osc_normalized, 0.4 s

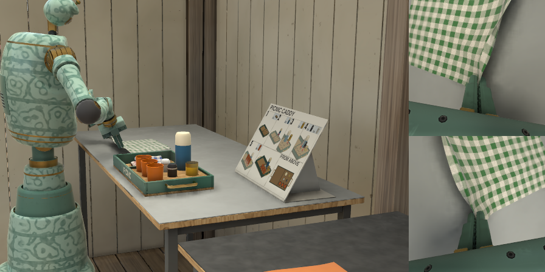R 311 -179 41, 41 25 -88, 91 -12 39, 2. L 313 61 40, 39 -26 -88, -92 -10 -38, 2. Base. Camera -322 -2605 556, 39 90 -19, 92 -39 0

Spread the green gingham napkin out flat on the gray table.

[-0.063, -0.001, -0.070, -0.002, -0.007, 0.001, 1.00, -0.067, -0.001, -0.071, 0.000, 0.000, 0.000, 1.00, 0.000, 0.000, 0.000]
